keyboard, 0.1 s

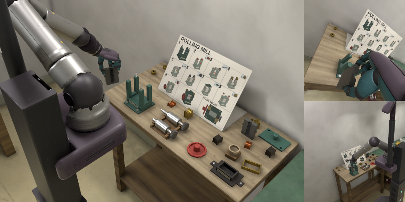R -186 875 1244, 2 100 1, 92 -2 40, 35, tips 15 13 124, 15 82 125, 6 44 63, -10 42 57, -22 41 51. Base. Camera 1085, 0 65 76, 100 0 0

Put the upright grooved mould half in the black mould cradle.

> d16 r9 s16 q4 x15 ring 0 1 -1
